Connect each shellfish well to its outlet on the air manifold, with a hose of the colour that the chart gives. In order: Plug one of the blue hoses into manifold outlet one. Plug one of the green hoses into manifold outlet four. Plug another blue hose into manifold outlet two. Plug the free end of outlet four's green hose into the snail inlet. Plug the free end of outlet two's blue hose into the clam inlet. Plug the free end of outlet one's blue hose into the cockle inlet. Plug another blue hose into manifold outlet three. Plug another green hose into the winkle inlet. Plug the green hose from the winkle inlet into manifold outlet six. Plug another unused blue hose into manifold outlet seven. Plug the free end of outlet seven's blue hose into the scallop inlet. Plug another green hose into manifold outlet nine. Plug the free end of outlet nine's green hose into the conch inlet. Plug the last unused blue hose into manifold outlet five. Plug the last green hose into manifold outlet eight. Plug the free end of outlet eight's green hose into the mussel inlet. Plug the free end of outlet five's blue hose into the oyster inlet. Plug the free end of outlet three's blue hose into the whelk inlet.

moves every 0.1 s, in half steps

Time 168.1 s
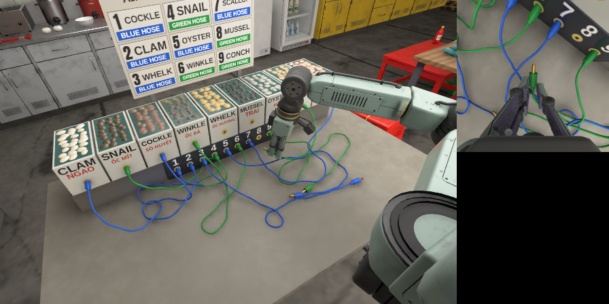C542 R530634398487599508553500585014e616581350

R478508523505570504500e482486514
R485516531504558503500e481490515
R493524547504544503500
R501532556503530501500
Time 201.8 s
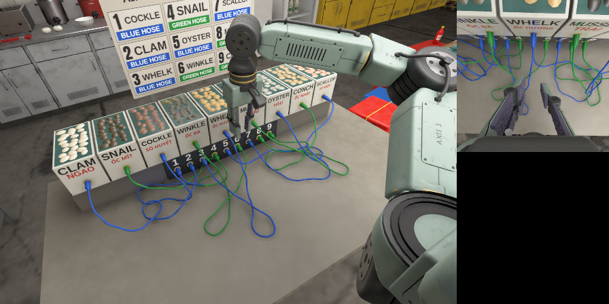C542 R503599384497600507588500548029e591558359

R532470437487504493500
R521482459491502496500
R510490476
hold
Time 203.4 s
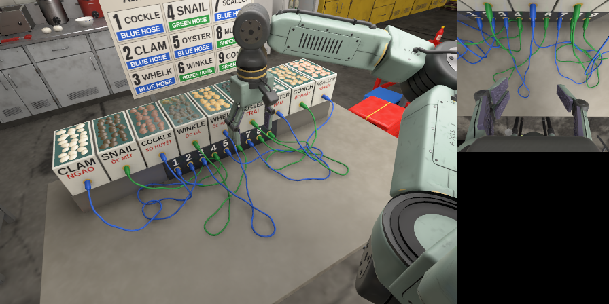C542 R508595374500600500589500546092e594555356

hold
hold
hold
hold
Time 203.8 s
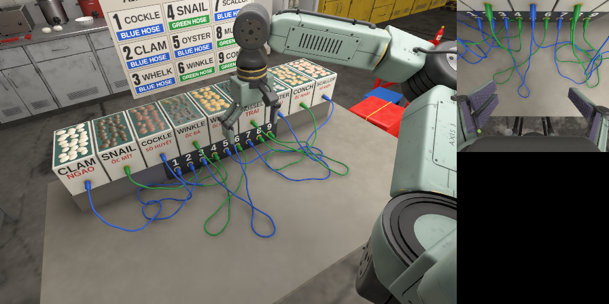C542 R508595374500600500589500546120e594555356

hold
hold
hold
hold
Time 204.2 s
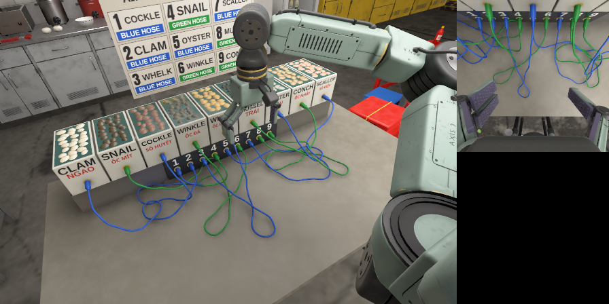C542 R508595374500600500589500546120e594555356

hold
hold
hold
hold
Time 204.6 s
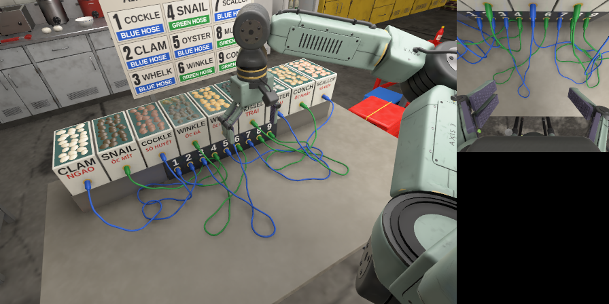C542 R508595374500600500589500546120e594555356

done
